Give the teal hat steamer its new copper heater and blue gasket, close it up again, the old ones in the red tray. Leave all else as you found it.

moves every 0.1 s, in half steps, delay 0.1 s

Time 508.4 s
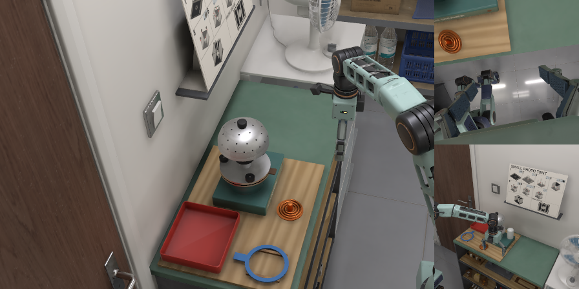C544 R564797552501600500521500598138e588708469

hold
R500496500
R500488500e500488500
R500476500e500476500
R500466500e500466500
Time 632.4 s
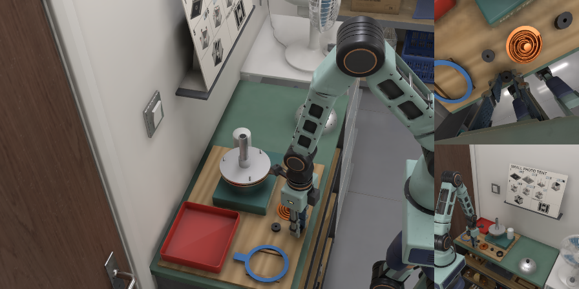C544 R530825500501600500554499584025e556671490

hold
hold
hold
hold
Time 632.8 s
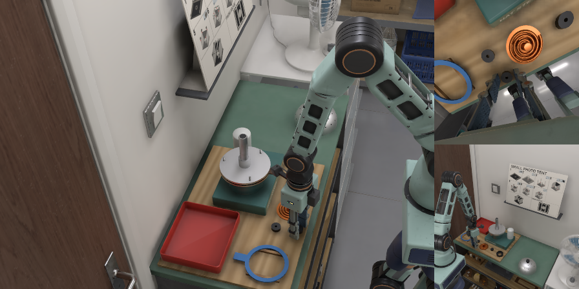C544 R530825500501600500555500584036e555671490

hold
R499478502
R496452505500498500500
R491432518500496500503
R481422531500494500504
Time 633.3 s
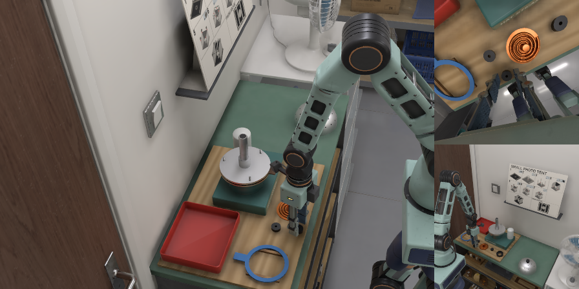C544 R529822500500600500554499584036e560668489

R473418545500490500500
R468420551501490498500
R466420554501492498500
R462422556500490500504
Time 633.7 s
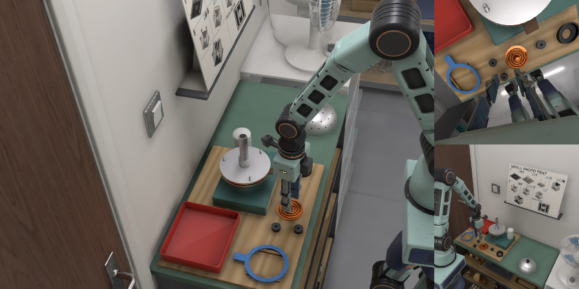C544 R524802509500600500549500587040e572661489

R461424558500490500500
R459424560501490498500
R458428558501490498500
R455430559500490500504
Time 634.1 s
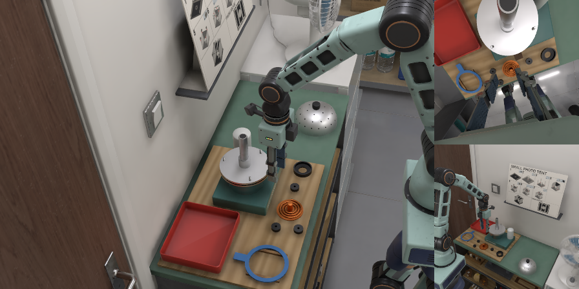C544 R515785522501600500542499591044e577659492

R452432559500492500500
R449436557500492500500
R445448549500492500500
R448464538500492500500
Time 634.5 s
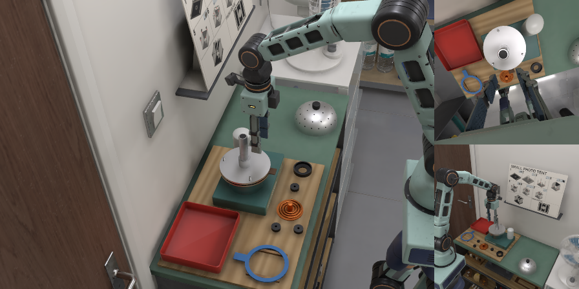C544 R505770535501600500536500593048e574661496

R458488518500494500500
R470504502502496501500
R484508498
hold
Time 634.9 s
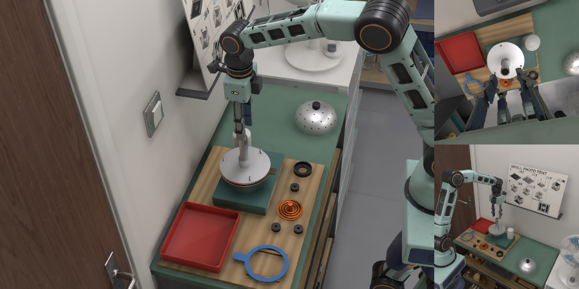C544 R496766540501600500532500595048e567664498

hold
hold
R500524497
R500550500
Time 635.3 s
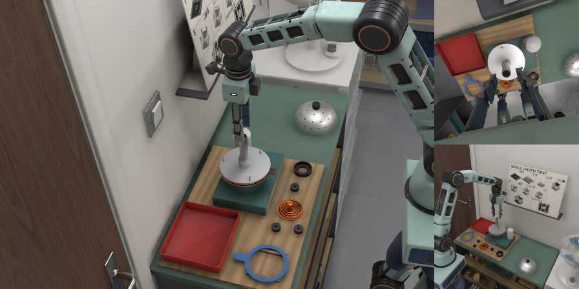C544 R495766540501600500532499595048e566664498

R500568500
R500576500
R500574500
R502568501
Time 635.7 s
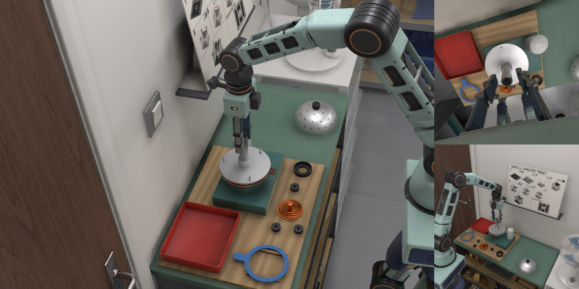C544 R495780539501600500531500595048e562667500

R502554501
R500544500
R498532499
R500522500
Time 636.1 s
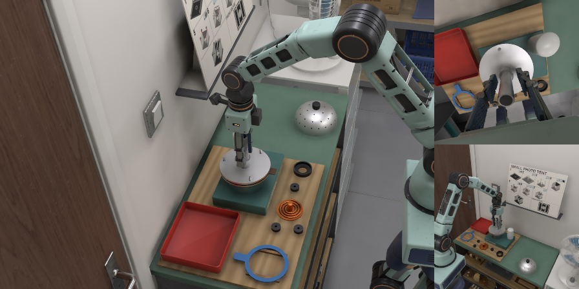C544 R496792539501600500532499595048e557671502

R500510500
hold
hold
R500500500500500500460
R500500500500500500460
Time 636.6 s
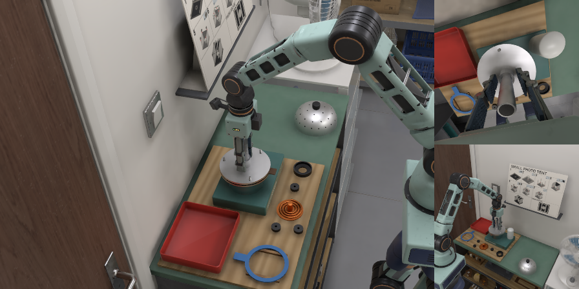C544 R495795539501600500531499595048e555672502

R500500500500500500460e495502494
R500500500500500500460
R501500498500500500490
R500500500500500500490
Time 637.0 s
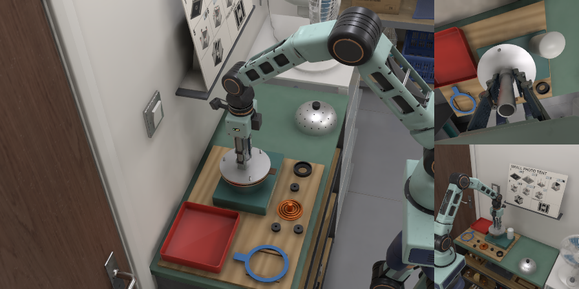C544 R495795539501600500531499595033e555673501

R500500500500500500490
hold
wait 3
R500476500
R500452500
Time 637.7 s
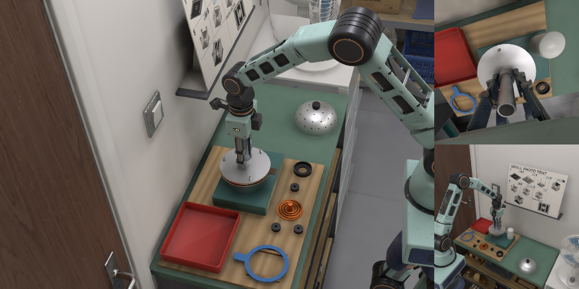C544 R495795539501600500531499595033e555673501

R496440505
R493440512
R496436532
R503432555
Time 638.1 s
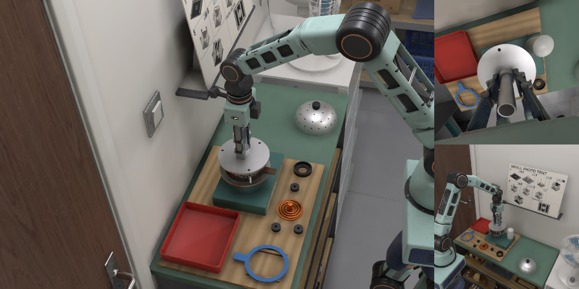C544 R495784541501600500531499595033e559669500

R520440576
R534456587
R543476591
R549492591
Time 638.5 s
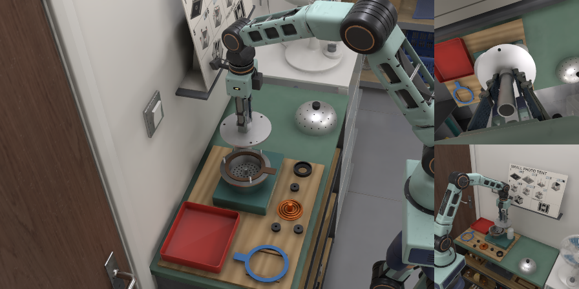C544 R498772556501600500531500595033e562668505

R551512587
R551526585
R546544578
R543558569
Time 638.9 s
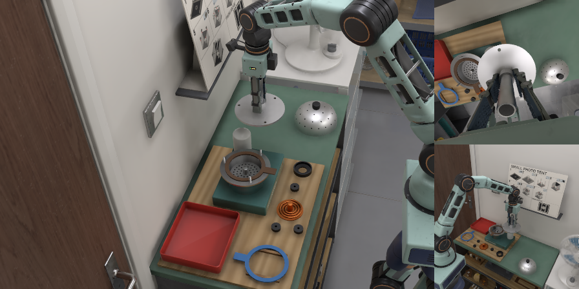C544 R510774575500600500531500595033e564670514

R539572558
R533582548
R525590537
R518594529
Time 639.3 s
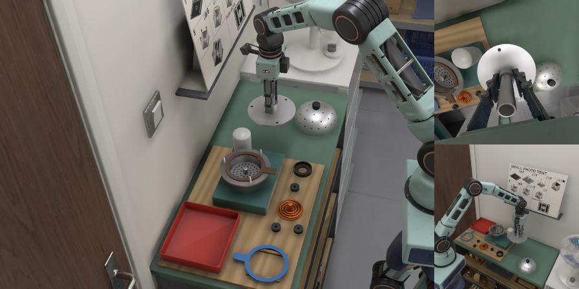C544 R518788587501600500531500595033e561677525

R514598521
R510598513
R506586505
R503572502
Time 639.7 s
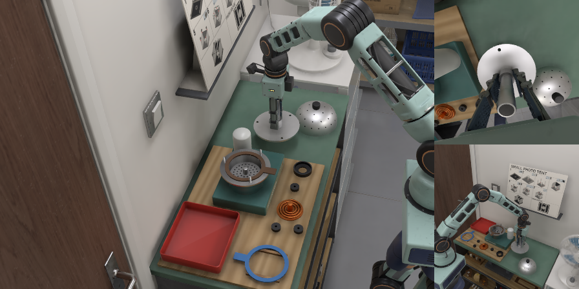C544 R521810593501600500531500595033e557688534

R502550501
R500534500
R498514499
R500504500500500500517
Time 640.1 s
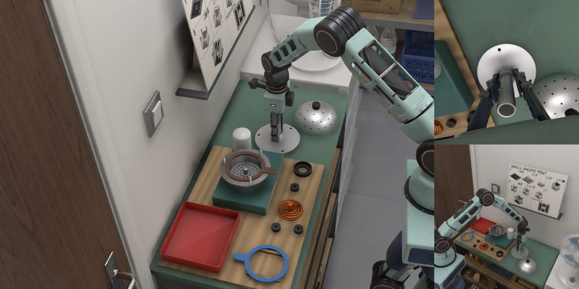C544 R522825594501600500531500595033e554694538

hold
hold
hold
hold
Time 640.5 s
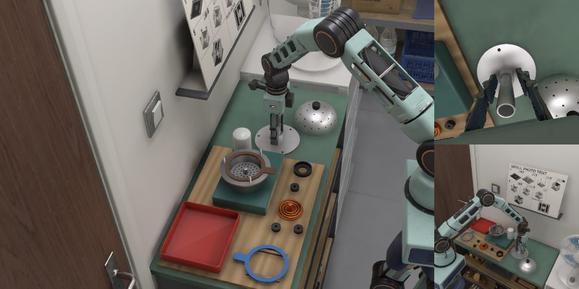C544 R522826594501600500531500595051e554695538

hold
R500476500
R500448500e504472478
R500418500e513458470
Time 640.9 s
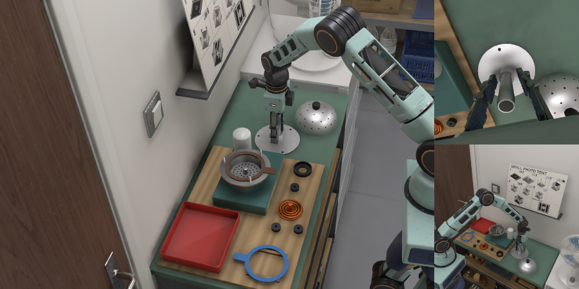C544 R522822594501600500531500595050e554694538

R500406497
R501406498
R500418497
R498440483
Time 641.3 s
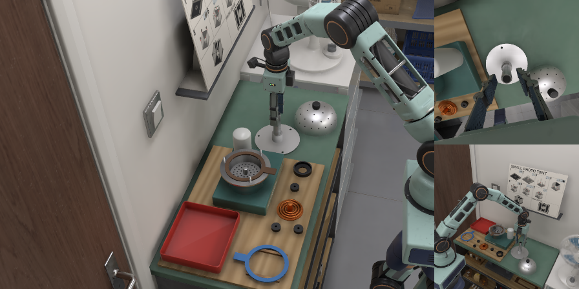C544 R522803593500600500531500595050e559684531

R495456464498500499496
R493470434
R490476411500500500494
R491482397
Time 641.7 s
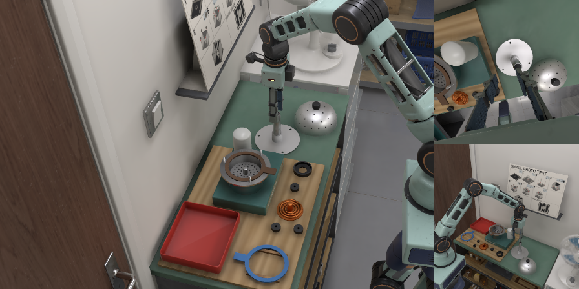C544 R521794583501600500531500595045e562676524

R491488397
R491494397
R489496396498500499496
R489498396
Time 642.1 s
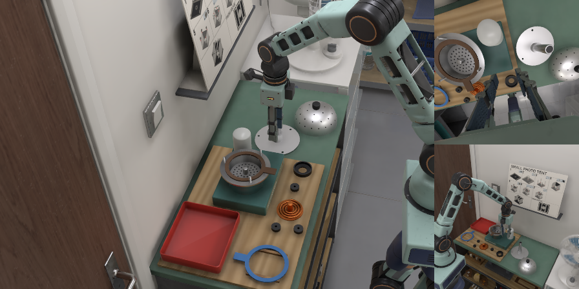C544 R519791560500600500531499595043e566668510

R489502396
R491508407
R493514421
R494518445
